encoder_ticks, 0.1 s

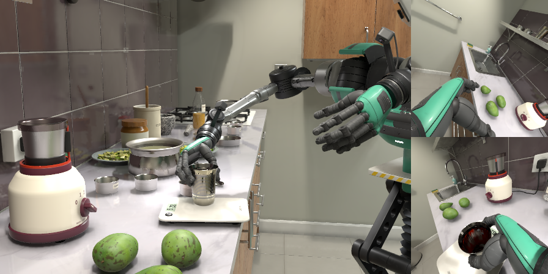R joints 112 101 -128 107 134 -26 -1, 452 -360 988, 16 74 -65, 98 -21 1, 57, tips 15 10 124, 24 81 126, 7 82 125, -10 41 58, -21 41 53. L joints 51 30 -48 141 13 -99 134, 441 7 1176, 55 -71 -44, -74 -66 15, 96, tips 15 12 123, 21 -106 124, 4 -106 125, -13 -107 122, -28 -104 102. Torso joints 312. Camera 1128 585 1318, -58 -80 -19, -81 59 0
3327,3193,591,3266,3575,1754,2033,57,15,10,124,24,81,126,7,82,125,-10,41,58,-21,41,53,2631,2386,1501,3650,2192,916,3571,96,15,12,123,21,-106,124,4,-106,125,-13,-107,122,-28,-104,102,312

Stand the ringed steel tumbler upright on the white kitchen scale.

3323,3196,604,3270,3563,1748,2048,42,16,31,122,23,69,125,6,72,123,-10,41,58,-21,42,51,2631,2386,1501,3650,2193,916,3571,96,15,12,123,21,-106,124,4,-106,125,-13,-107,122,-28,-104,102,312
